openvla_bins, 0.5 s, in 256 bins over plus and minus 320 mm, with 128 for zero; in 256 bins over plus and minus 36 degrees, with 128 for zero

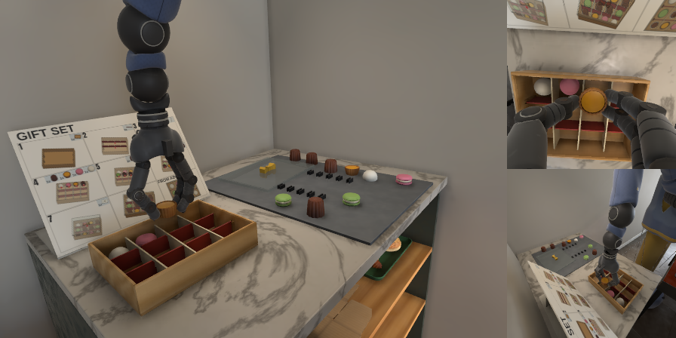R -192 82 691, 5 95 30, 70 -25 67, 37, tips 0 -30 176, 15 31 178, -15 29 178. Base. Camera 1225, -6 -95 -30

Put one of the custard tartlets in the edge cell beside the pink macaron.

128 128 128 128 128 128 38 128 128 128 128 128 128 128 128 128 128 128 128
